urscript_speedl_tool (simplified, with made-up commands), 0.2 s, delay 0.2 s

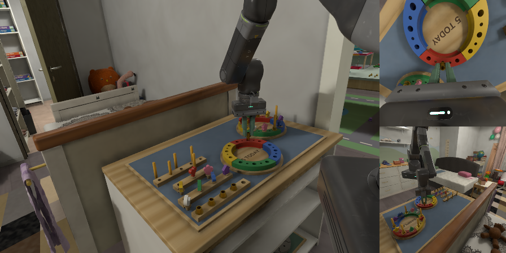R 184 369 776, 0 100 0, -100 0 -6, 14. Base. Camera 439, -3 39 92, 100 9 0

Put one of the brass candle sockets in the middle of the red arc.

speedl(in_tool([-0.004, 0.000, 0.021, 0.00, 0.00, 0.00]), a=5)
rq_move(255)
set_base([0.000, 0.000, 0.00])
